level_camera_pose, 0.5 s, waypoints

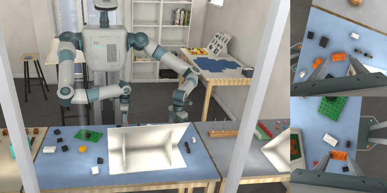R -102 873 1312, 1 100 -1, -1 1 100, 63. L 222 883 1254, 0 100 0, 57 0 -82, 84. Base. Camera 934, 1 45 89, 100 -3 0
R474718578501600499499501600063 L556721563500600500557500418084 B500500500

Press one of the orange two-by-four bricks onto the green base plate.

R422715569501600500520500598053 L555721563500600500557500418084
